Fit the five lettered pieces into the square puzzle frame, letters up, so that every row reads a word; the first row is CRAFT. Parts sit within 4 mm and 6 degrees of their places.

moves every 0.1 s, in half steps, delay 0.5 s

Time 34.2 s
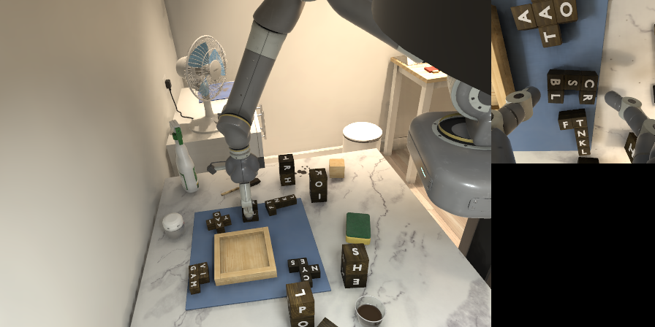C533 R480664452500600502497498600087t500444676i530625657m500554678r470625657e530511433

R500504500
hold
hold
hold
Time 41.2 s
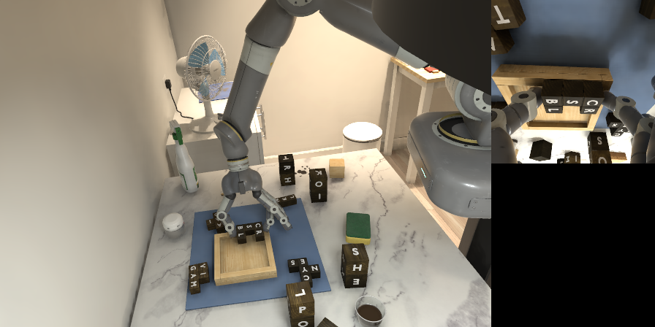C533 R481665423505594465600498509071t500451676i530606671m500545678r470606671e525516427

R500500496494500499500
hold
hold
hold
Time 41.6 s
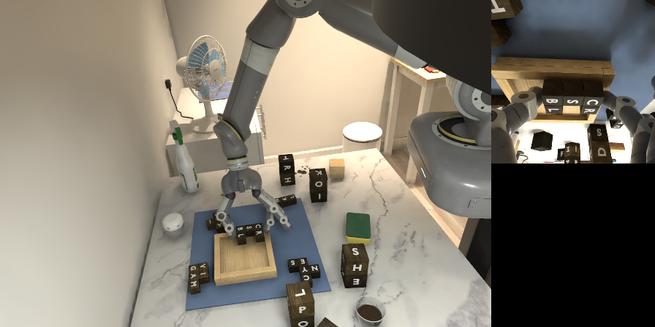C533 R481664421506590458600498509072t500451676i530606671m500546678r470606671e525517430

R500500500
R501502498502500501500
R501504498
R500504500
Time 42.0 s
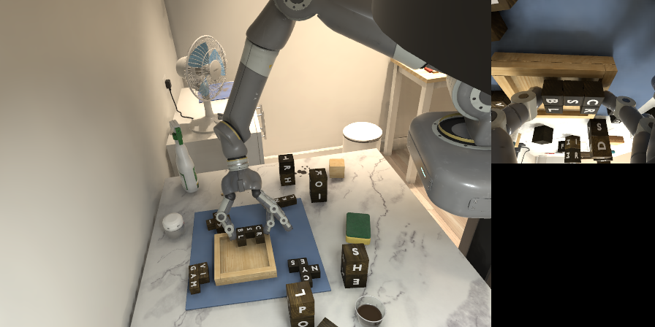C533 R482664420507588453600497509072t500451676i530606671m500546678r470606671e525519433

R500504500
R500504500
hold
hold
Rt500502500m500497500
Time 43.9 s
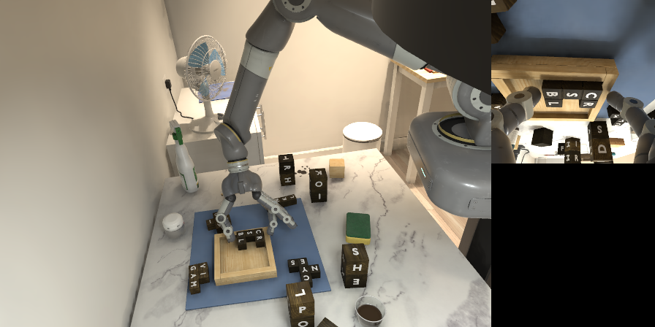C533 R482665420507589454600497509089t500444676i530619662m500556678r470619662e524520432

R500496500i500501500r500501500
R500488500
R498478499502498501500
R495470496502496501500
R486474487504484502500
R473484477510464502500e486502463
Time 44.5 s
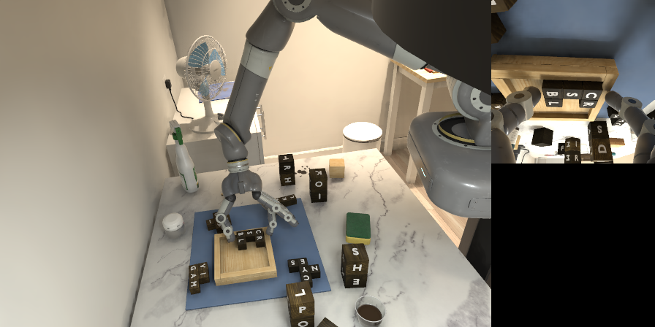C533 R481665420506589454600497509086t500444676i530624657m500554678r470624657e525520433

R455494464516444503500e475514443
R441500451521428507500
R433500444521416512500
R432500441519412515500
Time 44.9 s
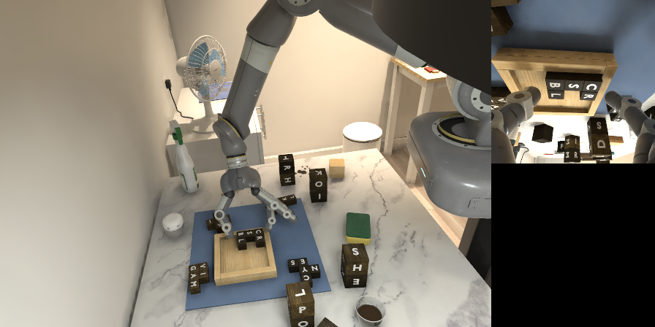C533 R481661420506589455599498510086t500444676i530625657m500554678r470625657e526516431

R432500441517412521500
R434500442514412524500
R437500445511414525500
R442500450506420525500
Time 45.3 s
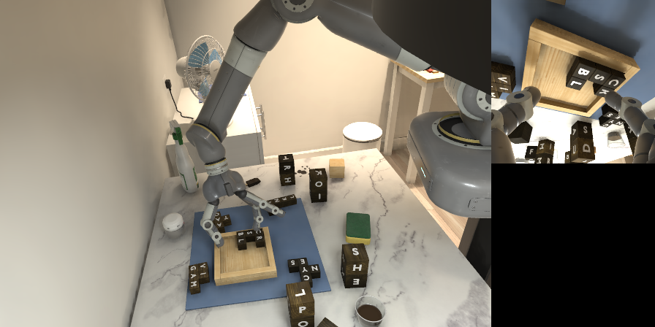C533 R472659413518594470588498548086t500444676i530625657m500554678r470625657e521518419

R451506458502434521500
R467516472500454515500
R481524485500474509500
R492520494500490504500
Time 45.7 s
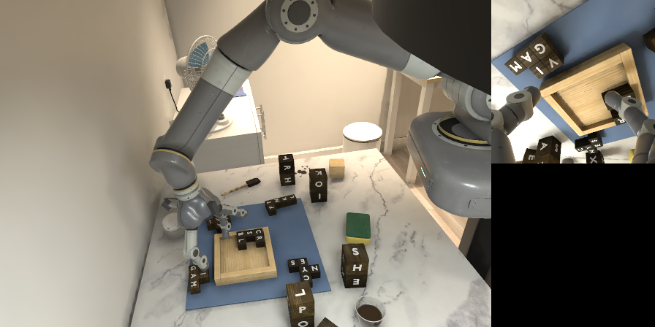C533 R457659401516599495538498593086t500444676i530625657m500554678r470625657e517523403

R498514499
R500506500499500502500
R500502500
hold
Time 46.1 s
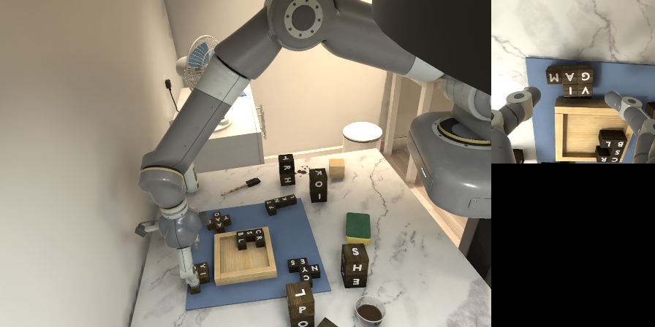C533 R447660392503600502492498600086t500444676i530625657m500554678r470625657e517524398

hold
R499506502
R500514500499500502500
R500522500
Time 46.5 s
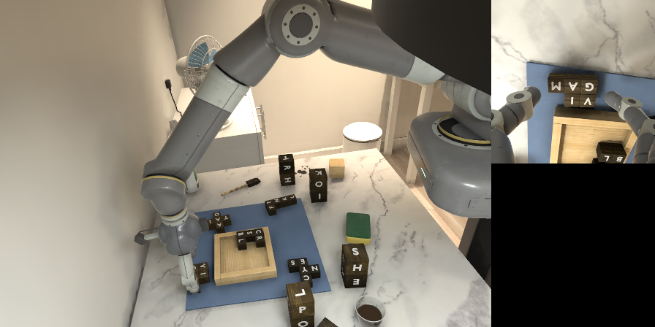C533 R445664391500600503484497599086t500444676i530625657m500554678r470625657e516526397

R502526501
R500520500
R500512500
hold
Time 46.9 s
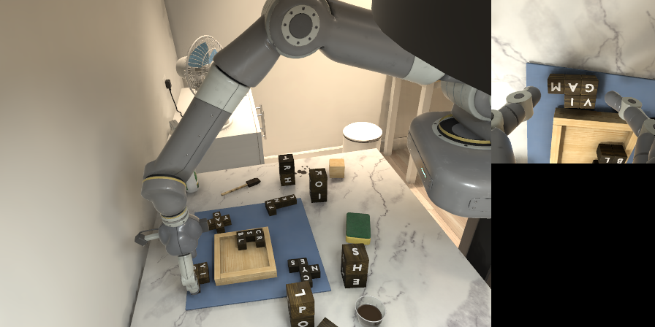C533 R445665391500600502484498599086t500444676i530625657m500554678r470625657e516527397

hold
hold
Rt500508500m500491500
R500502500t500512500m500488500
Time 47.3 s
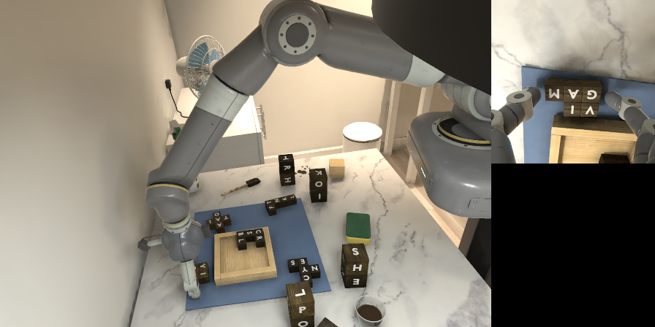C533 R445669391499600502484498599086t500444676i530625657m500554678r470625657e514530397

Rt500512500m500488500
Rt500502500i500499501m500497500r500499501
Rt500501500i500496504m500495500r500496504
Ri500493506r500493506
Rt500504499i500492506m500492499r500492506
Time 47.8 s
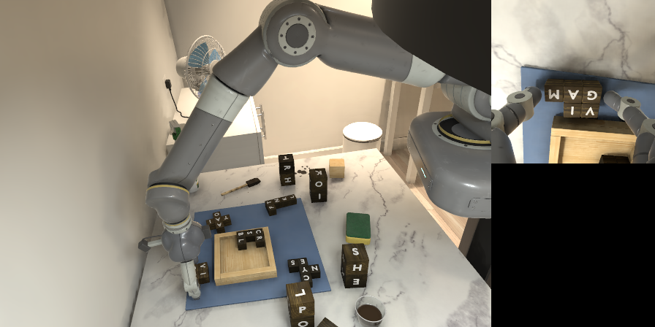C533 R445670391499600502484498599079t500447676i530625657m500550678r470625657e514530397

R500496500i500494505m500493499r500494505
R500486500i500493505r500493505
R502468501i500493505r500493505e508478510
R505452504i500496502r500497502
R512444516500502500500i500496502r500497502
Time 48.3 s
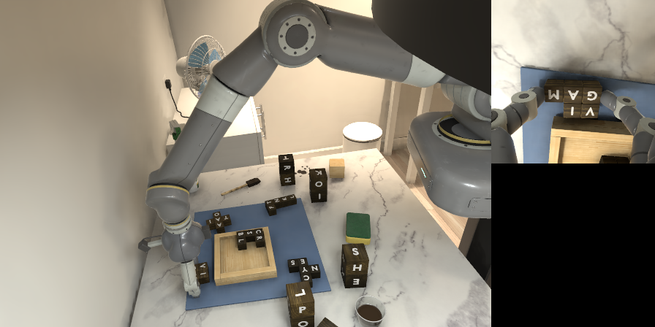C533 R445670391499600502484498599072t500451676i530621660m500546678r470621660e514530397

R523448526i500496502r500497502
R538466543501504498500i500495503
R550482560501508498500
R556494567500508500500
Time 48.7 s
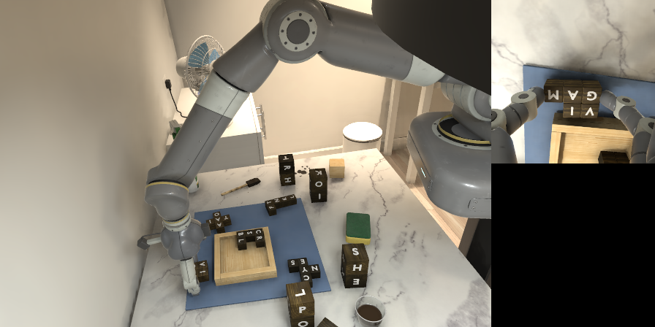C533 R445667391499600502484498599072t500451676i530612667m500546678r470612667e515528398

R555498564500506500500
R542500547499506497500
R527502532
R514508517501502498500
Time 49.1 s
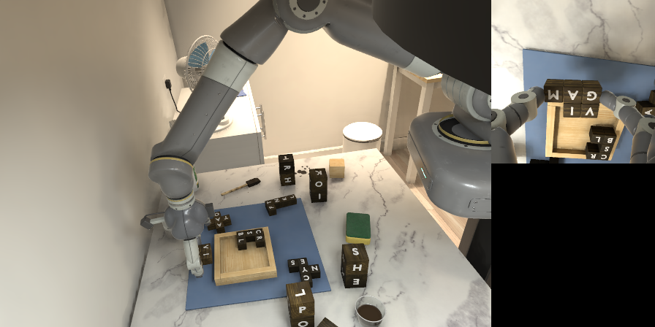C533 R450656397499600502486497599072t500451676i530607670m500546678r470609669e520517402

R506512507
hold
R500502500
hold
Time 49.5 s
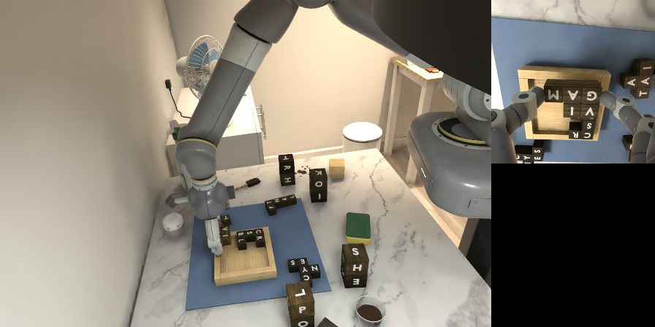C533 R461655410499600502491498600072t500451676i530605671m500546678r470609669e525510409

hold
R500506500
R500512500
R501514498
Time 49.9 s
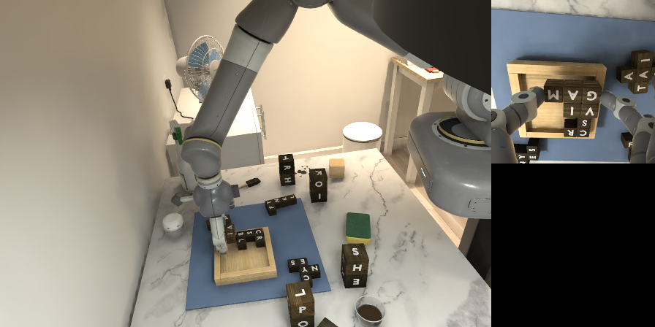C533 R463657412500600502492498600072t500451676i530605671m500546678r470609669e525511410

R503514499
R504514500
R504514502
R502514501
R500514500
